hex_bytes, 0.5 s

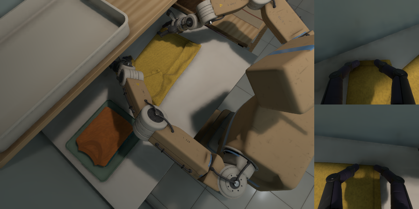R -25 803 737, -64 64 43, 56 0 83, 35, tips 0 -26 146, 0 25 147. L -243 804 549, -32 64 70, 91 0 43, 34, tips 0 26 146, 0 -25 147. Base. Camera 826, -6 93 35, 100 6 0

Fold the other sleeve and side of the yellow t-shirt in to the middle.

7D680D817800800800B958008008008008008007DB81681280E7EA7F6BB2800800800800800800800800800
